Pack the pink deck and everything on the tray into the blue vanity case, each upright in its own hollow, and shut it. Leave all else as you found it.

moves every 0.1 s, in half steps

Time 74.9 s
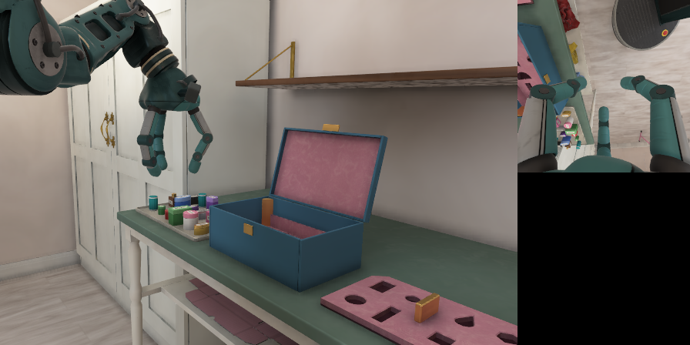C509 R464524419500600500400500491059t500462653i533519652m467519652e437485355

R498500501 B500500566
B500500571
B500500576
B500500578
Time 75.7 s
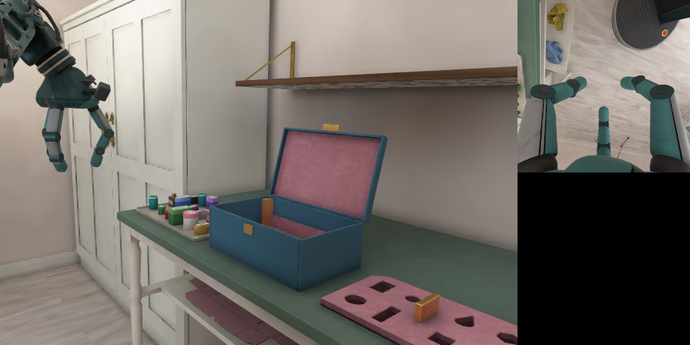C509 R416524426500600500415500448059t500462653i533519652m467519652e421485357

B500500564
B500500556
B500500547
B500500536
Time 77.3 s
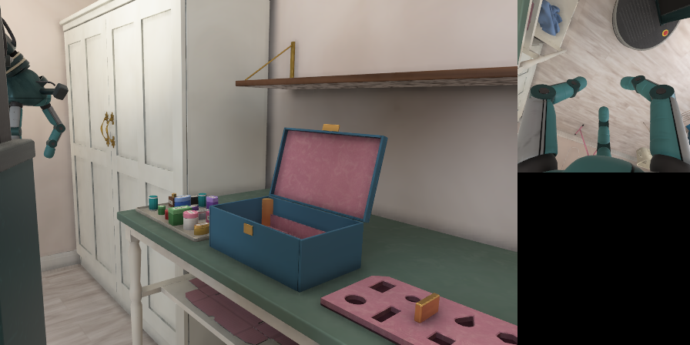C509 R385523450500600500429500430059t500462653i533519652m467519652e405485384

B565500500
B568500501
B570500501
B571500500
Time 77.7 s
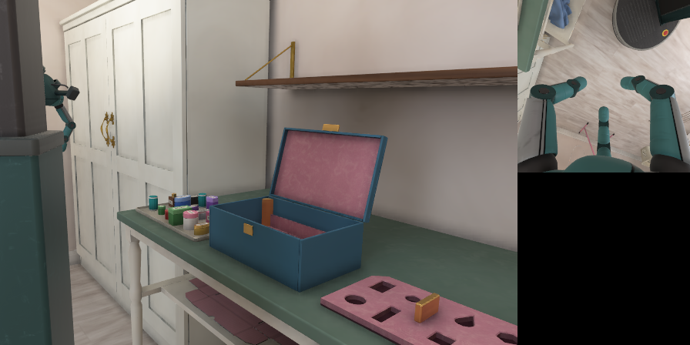C509 R378523478500600500429500430059t500462653i533519652m467519652e398485412

B571500500
B570500500
B569500500
B566500500
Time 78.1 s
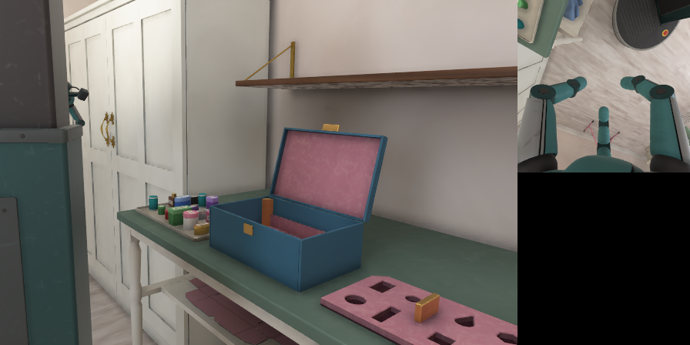C509 R370524508500600500429500430059t500462653i533519652m467519652e390485442

B563500500
B558500500
B553500500
B547500501
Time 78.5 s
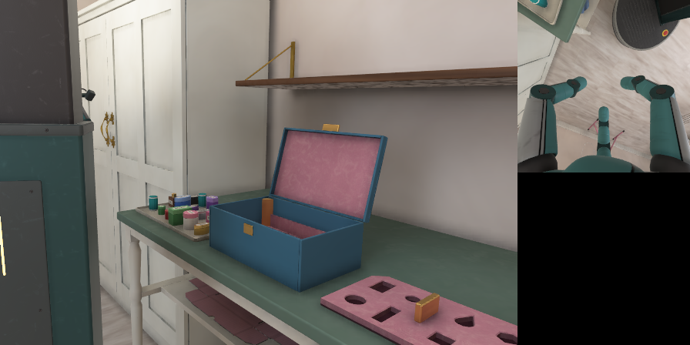C509 R364524533500600500429500430059t500462653i533519652m467519652e384485466

B541500501
B533500500
B526500500
B518500500
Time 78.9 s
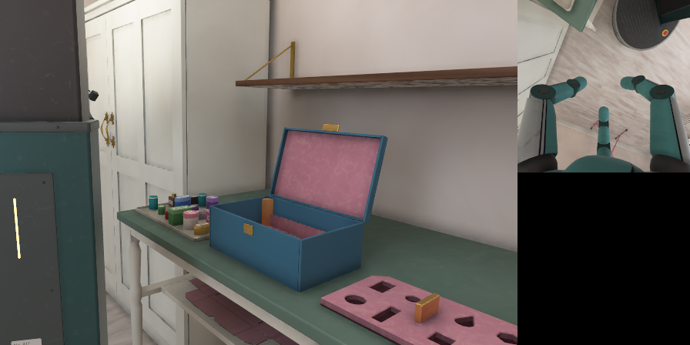C509 R360524548500600500429500430059t500462653i533519652m467519652e380485481

B510500500
B503500498
B500500493
B499500485
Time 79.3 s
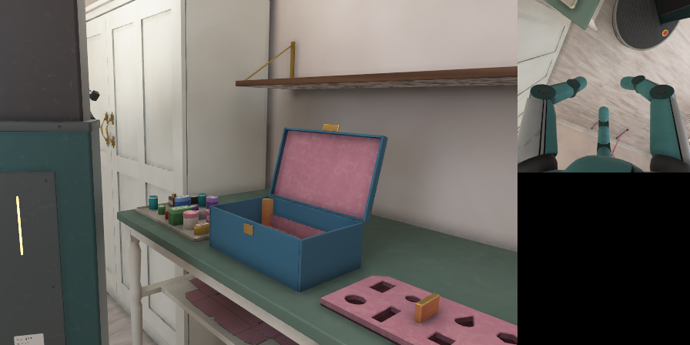C509 R360523550500600500428500430059t500462653i533519652m467519652e380485484

B500500476
R501502502 B500500467
B500500459
B500500452
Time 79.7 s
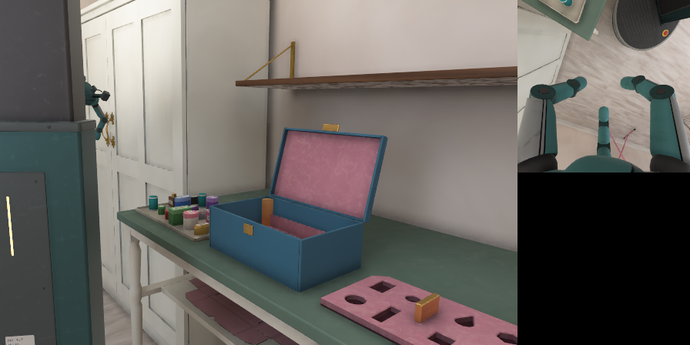C509 R369524553500600500422500437059t500462653i533519652m467519652e383485484

B500500445
R502498498 B500500439
B500500434
B500500429
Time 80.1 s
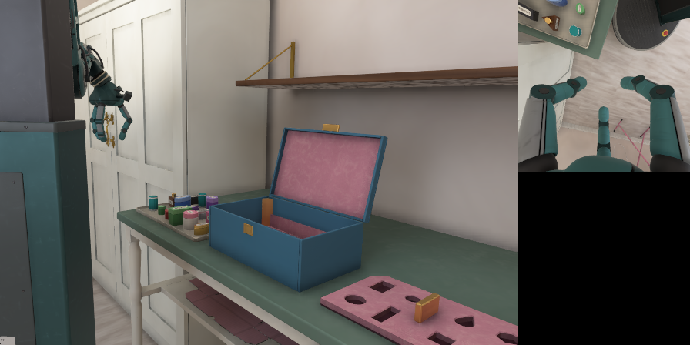C509 R386523555500600500413500450059t500462653i533519652m467519652e389485486

B500500425
B500500421
B500500420
B500500418
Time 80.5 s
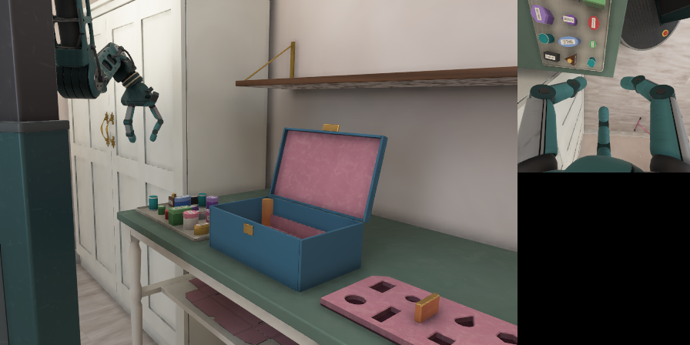C509 R413524554500600500404500474059t500462653i533519652m467519652e398485486

B500500417
B500500416
B500500418
B500500420
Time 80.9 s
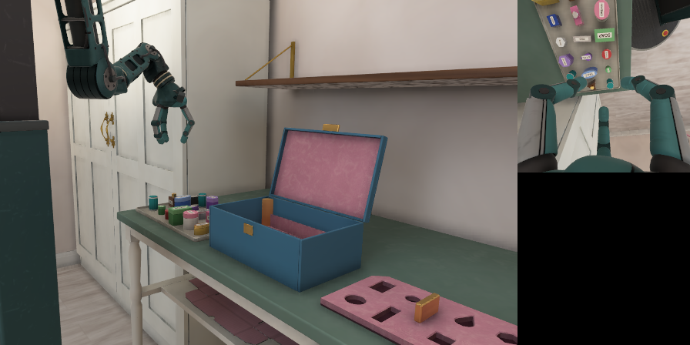C509 R438524545500600500400500499059t500462653i533519652m467519652e406485483

B500500423
B500500427
B500500432
R500500500 B500500437
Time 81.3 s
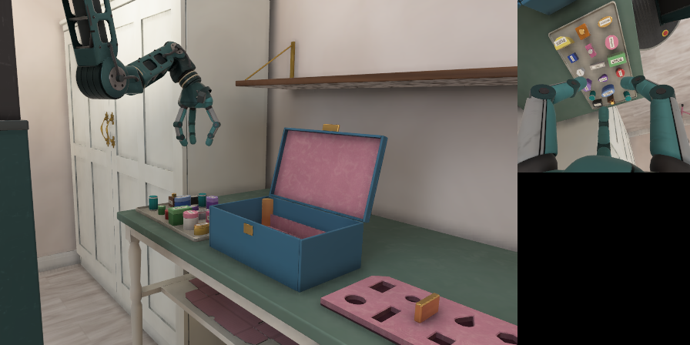C509 R458523533500600500402500521059t500462653i533519652m467519652e413485480

B500500443
B500500450
B500500457
R499500502 B500500465
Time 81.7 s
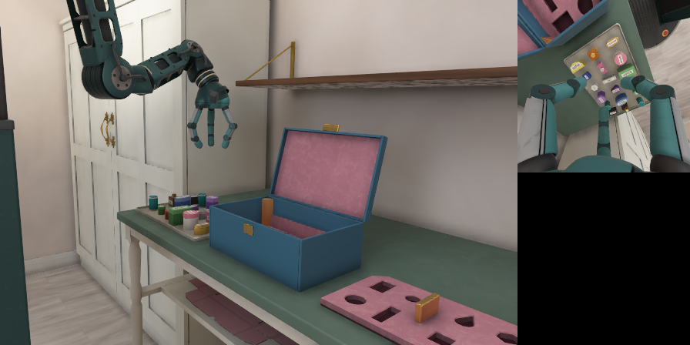C509 R470524522500600500407500536059t500462653i533519652m467519652e418485476

B500500473
B500500482
B500500490
R499500502
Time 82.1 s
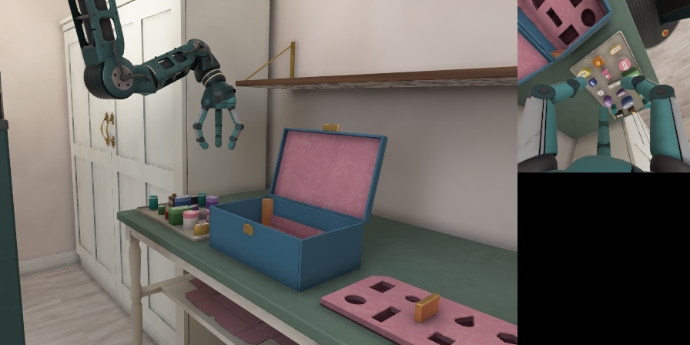C509 R474524517500600500409500541059t500462653i533519652m467519652e419485475

hold
hold
hold
R500502500
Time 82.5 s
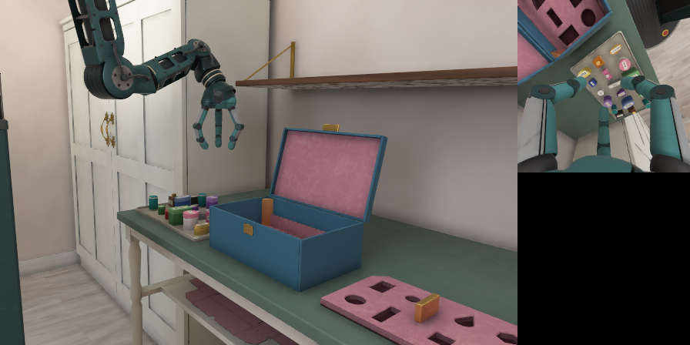C509 R474524517500600500409500541059t500462653i533519652m467519652e419485475

R500512500e500512500
R500528500e500528500
R500540500e500540500
R500550500e498542499
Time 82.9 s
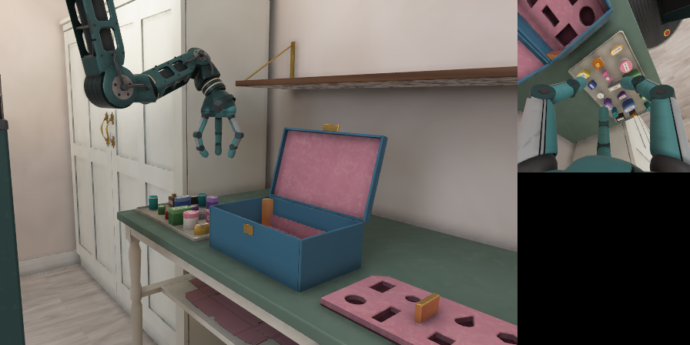C509 R474530517500600500409500541059t500462653i533519652m467519652e419490475

R500550500e498542499
R500546500e498542499
R501540498e500542500
R501540498e500542500
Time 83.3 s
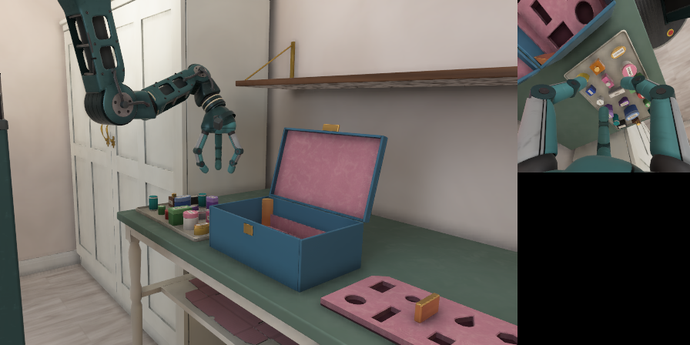C509 R474541517500600500409500541059t500462653i533519652m467519652e419499474

R500540500e500542500
R500542500e500542500
R500540500e500542500
R500540500e500542500
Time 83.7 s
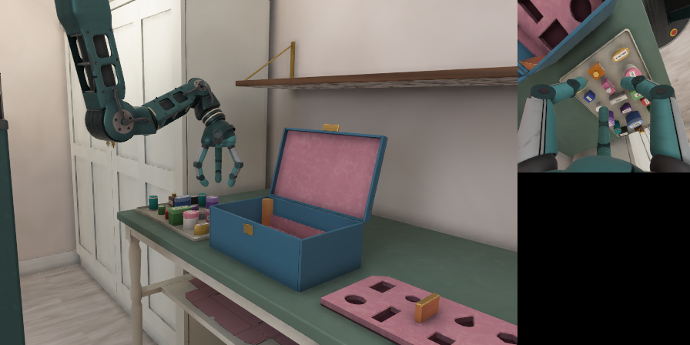C509 R474550517500600500409500541059t500462653i533519652m467519652e419508474

R500536500e502542501
R500526500e502540504
R500512500
hold
